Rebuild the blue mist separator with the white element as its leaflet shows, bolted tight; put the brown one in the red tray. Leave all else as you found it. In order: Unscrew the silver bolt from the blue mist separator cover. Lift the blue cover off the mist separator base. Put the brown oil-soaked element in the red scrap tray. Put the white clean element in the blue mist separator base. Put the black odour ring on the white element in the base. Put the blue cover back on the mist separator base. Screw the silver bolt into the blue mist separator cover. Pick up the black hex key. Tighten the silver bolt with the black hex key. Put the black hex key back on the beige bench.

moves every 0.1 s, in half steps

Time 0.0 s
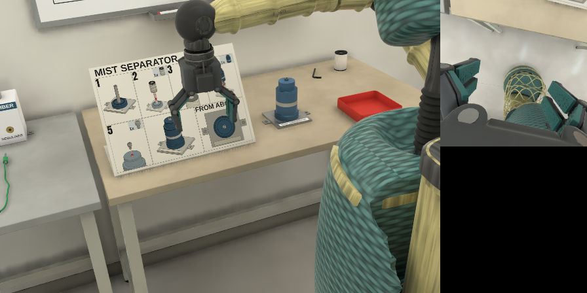C529 R485623495500600499596500526112e596566542

hold
B505500502
B518500509
B533500516
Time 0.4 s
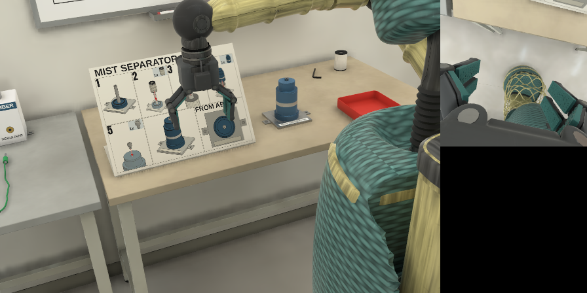C529 R482623497500600500596500528112e594565545

B544501522
R498502502 B550501526
B549501524
B541501519
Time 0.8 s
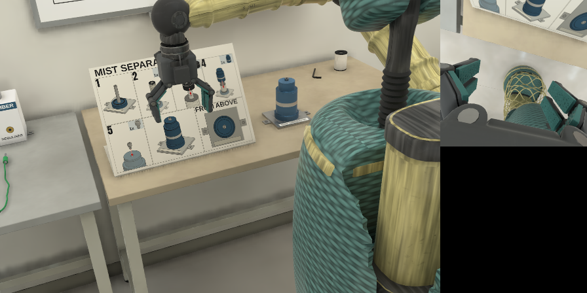C529 R469623510501600499594500535112e578566564

B528500513
hold
R503496495
hold
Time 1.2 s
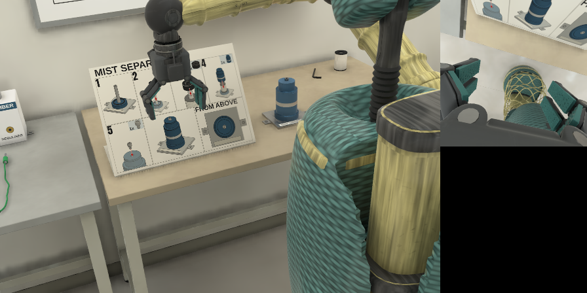C529 R467623512500600499593500536112e573566571

R500500502
hold
hold
hold
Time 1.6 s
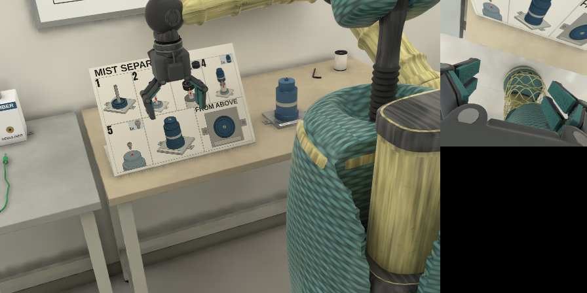C529 R467623513500600499593500536112e573566571

hold
R506498508500512500460
R516496518500528500500
R529494534500554500500
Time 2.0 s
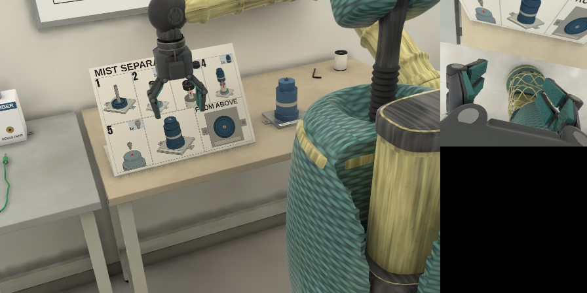C529 R469623516501600499598500522083e575564571

R540494547500576500500
R549492555500588500500
R554490560500596500500
R553492562500600500500
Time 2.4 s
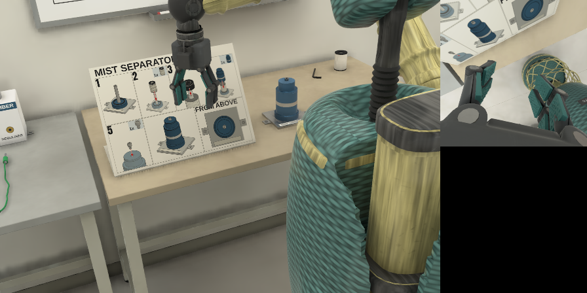C529 R479621528500600499590499456072e590556570

R553494564500602500500
R555494564500602500500e574450472
R555494562500600500500e571452468
R553494562500600500500
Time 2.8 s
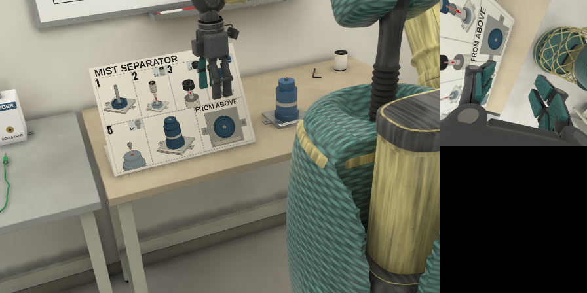C529 R491620541500600499535499406072e607546565

R553498562500600498500
R553500562500600498500
R554502560502598499500
R553502562502598500500
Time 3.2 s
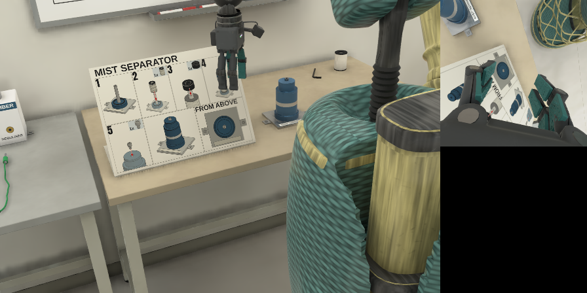C529 R502621555500600499462500407072e619538558

R553504564502600500500e542462454
R553506562500600500500e532462452
R552506560500600498500
R552508560500598498500
